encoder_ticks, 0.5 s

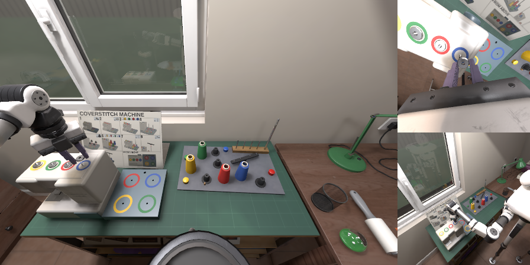R joints -100 101 78 94 78 101 141, 562 410 267, 1 -1 -100, 67 -74 1, 26. Torso joints 621. Base. Head 0 42. Camera 254 0 659, 74 0 -67, 0 -100 0
909,3193,2936,3115,2930,3194,3658,26,621,0,0,2048,2049,2525

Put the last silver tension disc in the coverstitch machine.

905,3184,2947,3113,2946,3185,3671,21,621,0,0,2048,2049,2525
